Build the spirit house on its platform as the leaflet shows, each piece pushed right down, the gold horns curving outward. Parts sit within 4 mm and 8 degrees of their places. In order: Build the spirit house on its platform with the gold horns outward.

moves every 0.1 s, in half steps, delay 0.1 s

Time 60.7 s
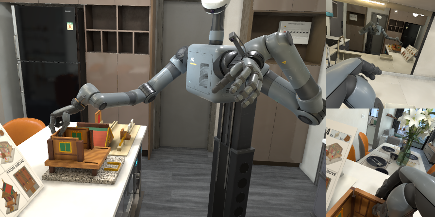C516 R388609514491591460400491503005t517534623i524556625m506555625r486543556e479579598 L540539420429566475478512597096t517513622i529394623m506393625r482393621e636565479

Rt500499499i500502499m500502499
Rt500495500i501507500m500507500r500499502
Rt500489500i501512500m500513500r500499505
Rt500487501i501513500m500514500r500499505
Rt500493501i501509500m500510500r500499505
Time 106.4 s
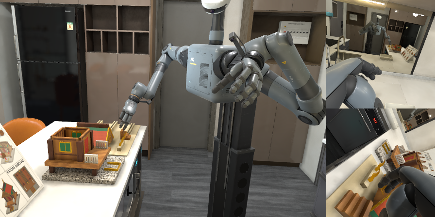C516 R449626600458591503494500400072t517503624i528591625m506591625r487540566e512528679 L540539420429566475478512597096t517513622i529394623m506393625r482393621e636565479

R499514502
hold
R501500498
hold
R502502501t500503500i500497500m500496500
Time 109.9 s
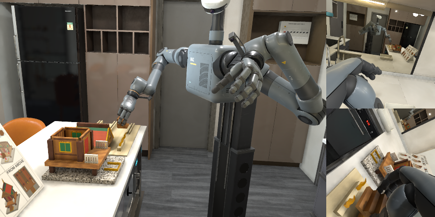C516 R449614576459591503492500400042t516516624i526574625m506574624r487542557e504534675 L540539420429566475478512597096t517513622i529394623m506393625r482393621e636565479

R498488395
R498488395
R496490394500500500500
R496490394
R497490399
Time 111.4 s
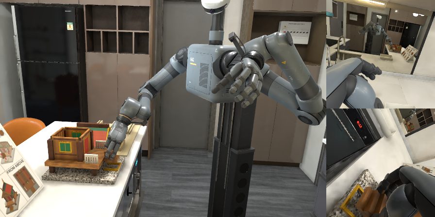C516 R447630510460591504492501400042t516516624i526574625m506574624r487542557e480580620 L540539420429566475478512597096t517513622i529394623m506393625r482393621e636565479

R501518502
hold
hold
hold
Rt506537489r500501499
R500502500499500502500
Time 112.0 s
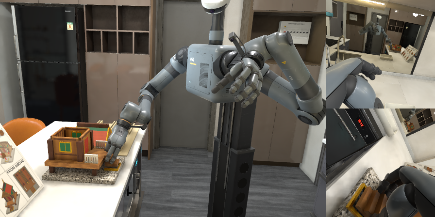C516 R447633510460591504492501400042t517516624i526574625m506574624r487542557e482582620 L540539420429566475478512597096t517513622i529394623m506393625r482393621e636565479

R501502498499500504500
R501502498499500504500
R501506498
R500510500
R500514500
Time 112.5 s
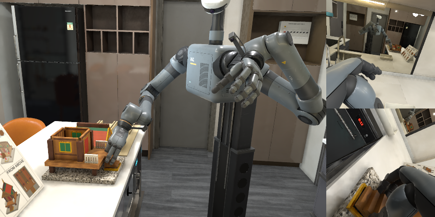C516 R447634509458591503492500400042t519516624i526574625m506574624r486543556e482583620 L540539420429566475478512597096t517513622i529394623m506393625r482393621e636565479

R500516500
R502516501
R500512500t503537489
R499506502
R499502502
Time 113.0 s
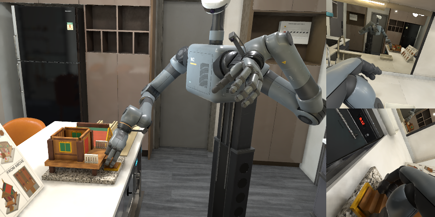C516 R447637509457590503492500400042t517516624i526574625m506574624r486543556e483583619 L540539420429566475478512597096t517513622i529394623m506393625r482393621e636565479

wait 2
R499502502
hold
Rt503529493i499485497m500486496
Rt501510499i500495499m500495499
Rt500499500i500501500m500501500
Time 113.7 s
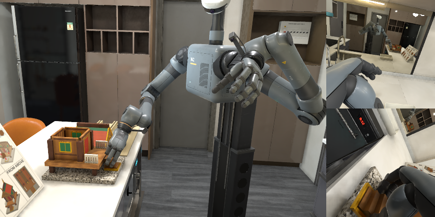C516 R447637509458590503492500400042t517516624i526574625m506574625r486543556e483583619 L540539420429566475478512597096t517513622i529394623m506393625r482393621e636565479

Rt500499500i500501500m500501500
Rt500499500i500502500m500501500
Rt500498500i500502500m500502500
Rt500495500i501505500m500505500r500499502
Rt500493500i501509500m500510500r500499505
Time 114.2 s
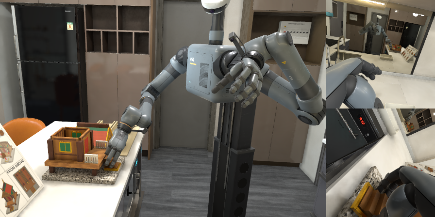C516 R447637509458591503492500400049t517513624i526578625m506577625r486543556e483583619 L540539420429566475478512597096t517513622i529394623m506393625r482393621e636565479

Rt500496500i501506500m500507500r500499505
Rr500499505
Rr500499505
Rt500501500r500499505
hold
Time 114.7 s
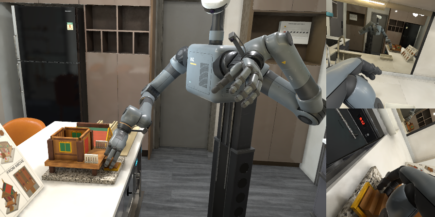C516 R447637509458591503492500400061t517508624i527584625m506585625r487541564e483583619 L540539420429566475478512597096t517513622i529394623m506393625r482393621e636565479

hold
R500498500
R500490500
R500480500
R500464500
R497448497
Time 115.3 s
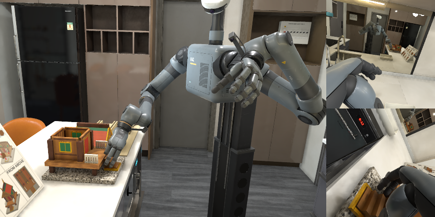C516 R447635509458591503492500400060t517508624i527584625m506585625r487541566e483583619 L540539420429566475478512597096t517513622i529394623m506393625r482393621e636565479

R489430488
R478418477
R458426458501498498500
R443446445501498496500
R441468440499500496500
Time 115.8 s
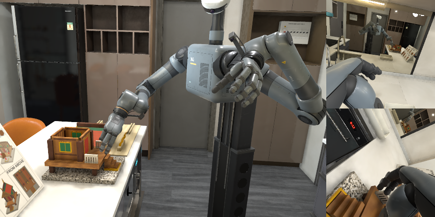C516 R442617504458591503493500400060t517508624i527584625m506585625r487541566e476576615 L540539420429566475478512597096t517513622i529394623m506393625r482393621e636565479

R447490446499500496500
R466510469
R485518487
R498516499
hold
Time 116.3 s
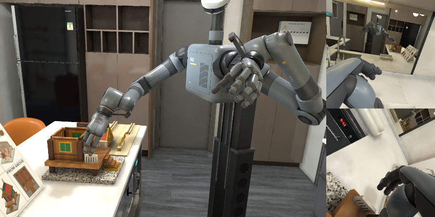C516 R430615493461592503493501400060t517508624i527584625m506585625r487541566e472571602 L540539420429566475477512597096t517513622i529394623m506393625r482393621e636565479

hold
hold
R500506500t500502500i500497500m500497500
R500512500t500505500i500495500m500495500
R500516500i500495500m500495500
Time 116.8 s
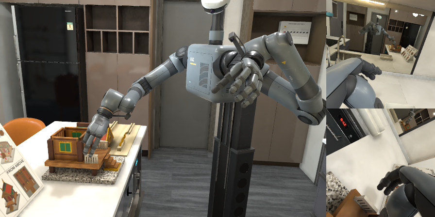C516 R431616493460592503493500400059t517509624i527584625m506585625r487541566e472572602 L540539420429566475478512597096t517513622i529394623m506393625r482393621e636565479

R500516500t500504500i500495500m500495500
R498516499501498498500t500504500i500495500m500495500
R498516501t500504500i500495500m500495500
R498516501t500504500i500495500m500495500
R500514500t500504500i500495500m500495500
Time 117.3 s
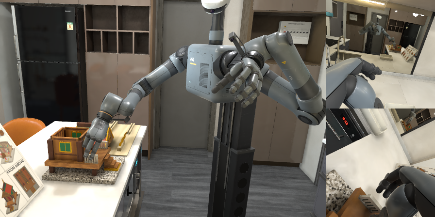C516 R430621493461592503494500400044t517515624i526576625m506576625r487541566e473573602 L540539420429566475478512597096t517513622i529394623m506393625r482393621e636565479

Rt500504500i500495500m500495500
Rt500504500i500495500m500494500
R500500500t500505500i500495500m500494500
Rt500505500i500495500m500494500
Rt500505500i500495500m500494500
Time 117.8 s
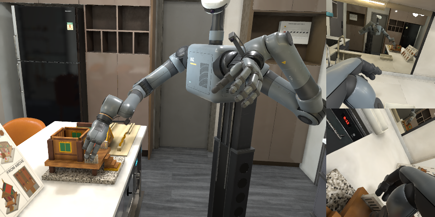C516 R430622493461592503494500400030t517521624i525568625m506568625r487541566e473573601 L540539420429566475478512597096t517513622i529394623m506393625r482393621e636565479

Rt500505500i500495500m500494500
Rt500505500i500495500m500494500
Rt500505500i499495500m500494500
Rt500505500i499495500m500494500
Rt500506500i499494500m500499500
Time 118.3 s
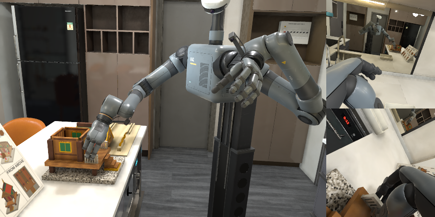C516 R430623493461592503494500400014t517529624i525560625m506558625r487541566e473573601 L540539420429566475478512597096t517513622i529394624m506393625r482393621e636565479

Rt500506500i499494500m500500499
Rt500506500i500499500
Rt500502499i500497499m500498499
Rt501514495i499490496m500492497r500500499
Rt503526489i499483493m500486494r500500497
